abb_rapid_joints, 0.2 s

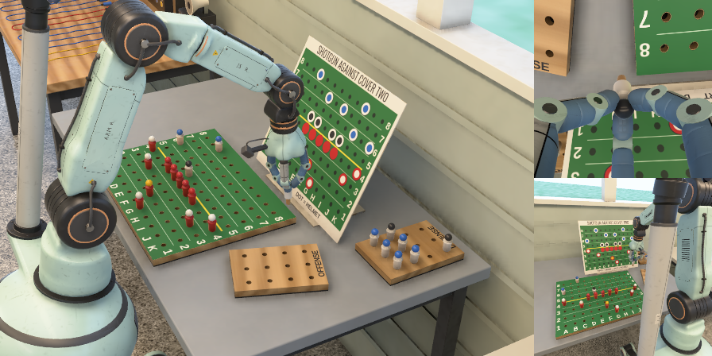R joints 1 5 109 -1 50 -55, 429 -8 135, 8 -1 -100, 58 82 4, 9, tips 0 -12 145, 11 7 145, -10 6 145. Torso joints 162. Base. Camera -284 -1264 1092, 39 74 -55, 89 -46 1
MoveAbsJ [0.7,5.4,109.0,-0.6,49.6,-55.0], vmax, fine, tool0;
g_MoveTo 8.6;
Set_thumb [0.0,-12.0,144.6];
Set_index [11.4,6.7,145.0];
Set_middle [-10.3,5.6,144.9];
Set_torso [162.4];
Set_base [0.0,0.0,0.0];

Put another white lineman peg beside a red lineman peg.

MoveAbsJ [-6.1,3.0,112.6,-1.8,49.1,-47.7], vmax, fine, tool0;
g_MoveTo 19.2;
Set_thumb [0.0,10.2,130.5];
Set_index [-18.5,-10.5,120.6];
Set_middle [19.5,-9.6,120.9];
Set_base [0.1,0.0,0.0];
